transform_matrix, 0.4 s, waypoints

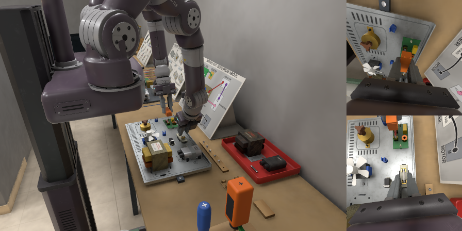R 327 65 49, -3 51 -86, 99 12 3, 19. L 307 220 78, -1 -35 -94, 100 -1 -1, 22. Base. Camera 15 -768 568, 28 85 -45, 95 -32 -3
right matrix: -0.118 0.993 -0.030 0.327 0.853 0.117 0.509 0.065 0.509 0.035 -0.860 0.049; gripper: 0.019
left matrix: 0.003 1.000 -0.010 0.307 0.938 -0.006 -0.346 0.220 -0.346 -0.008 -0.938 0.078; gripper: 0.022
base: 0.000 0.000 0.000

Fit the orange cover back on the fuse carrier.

right matrix: -0.593 0.796 -0.119 0.336 0.755 0.601 0.261 0.010 0.279 0.065 -0.958 0.062
left matrix: 0.003 1.000 -0.009 0.307 0.939 -0.005 -0.344 0.220 -0.344 -0.007 -0.939 0.078; gripper: 0.000
